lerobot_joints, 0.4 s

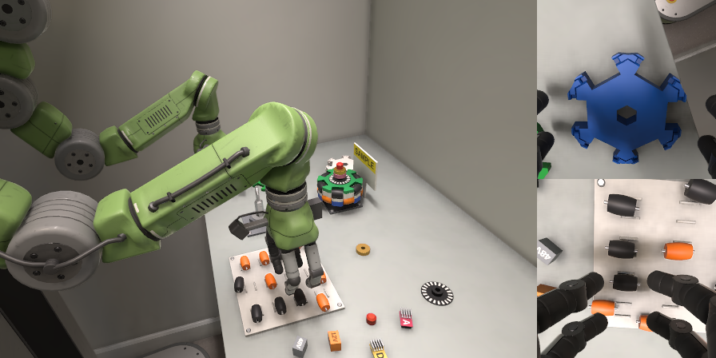R joints 3 -32 70 72 123 144 30, 424 -218 75, 0 0 -100, 0 100 0, 32, tips 18 -24 146, 18 24 146, -18 24 146, -18 -24 146. L joints 5 -27 44 95 122 146 87, 386 222 33, 0 0 -100, -87 50 0, 121, tips 18 69 146, 18 -68 147, -18 -68 147, -18 69 147. Torso joints 718. Base. Camera 285 -613 513, 24 83 -51, 94 -33 -10
{"right_j1.pos": 3.2, "right_j2.pos": -31.7, "right_j3.pos": 70.2, "right_j4.pos": 72.3, "right_j5.pos": 123.1, "right_j6.pos": 143.5, "right_j7.pos": 30.0, "right_grip.pos": 26, "right_thumb_x.pos": 18.4, "right_thumb_y.pos": -24.5, "right_thumb_z.pos": 146.3, "right_index_x.pos": 18.4, "right_index_y.pos": 23.9, "right_index_z.pos": 146.5, "right_middle_x.pos": -18.4, "right_middle_y.pos": 23.9, "right_middle_z.pos": 146.5, "right_ring_x.pos": -18.4, "right_ring_y.pos": -23.9, "right_ring_z.pos": 146.5, "left_j1.pos": 4.7, "left_j2.pos": -27.0, "left_j3.pos": 44.3, "left_j4.pos": 94.6, "left_j5.pos": 121.7, "left_j6.pos": 145.7, "left_j7.pos": 87.1, "left_grip.pos": 96, "left_thumb_x.pos": 18.4, "left_thumb_y.pos": 68.8, "left_thumb_z.pos": 146.4, "left_index_x.pos": 18.4, "left_index_y.pos": -68.3, "left_index_z.pos": 146.9, "left_middle_x.pos": -18.4, "left_middle_y.pos": -68.3, "left_middle_z.pos": 146.9, "left_ring_x.pos": -18.4, "left_ring_y.pos": 68.7, "left_ring_z.pos": 146.9, "t1.pos": 718.0, "forward.pos": 0.0, "left.pos": 0.0, "turn_left.pos": 0.0}

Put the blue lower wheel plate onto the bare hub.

{"right_j1.pos": 3.2, "right_j2.pos": -31.8, "right_j3.pos": 70.2, "right_j4.pos": 72.3, "right_j5.pos": 123.1, "right_j6.pos": 143.5, "right_j7.pos": 30.0, "right_grip.pos": 26, "right_thumb_x.pos": 18.4, "right_thumb_y.pos": -23.9, "right_thumb_z.pos": 145.5, "right_index_x.pos": 18.4, "right_index_y.pos": 24.2, "right_index_z.pos": 146.6, "right_middle_x.pos": -18.4, "right_middle_y.pos": 24.2, "right_middle_z.pos": 146.6, "right_ring_x.pos": -18.4, "right_ring_y.pos": -24.2, "right_ring_z.pos": 146.6, "left_j1.pos": 4.8, "left_j2.pos": -25.3, "left_j3.pos": 39.7, "left_j4.pos": 95.3, "left_j5.pos": 125.3, "left_j6.pos": 141.2, "left_j7.pos": 90.8, "left_grip.pos": 77, "left_thumb_x.pos": 18.4, "left_thumb_y.pos": 55.8, "left_thumb_z.pos": 146.4, "left_index_x.pos": 18.4, "left_index_y.pos": -57.3, "left_index_z.pos": 146.9, "left_middle_x.pos": -18.4, "left_middle_y.pos": -57.3, "left_middle_z.pos": 146.9, "left_ring_x.pos": -18.4, "left_ring_y.pos": 57.7, "left_ring_z.pos": 146.9, "t1.pos": 718.0, "forward.pos": 0.0, "left.pos": -0.1, "turn_left.pos": 0.0}
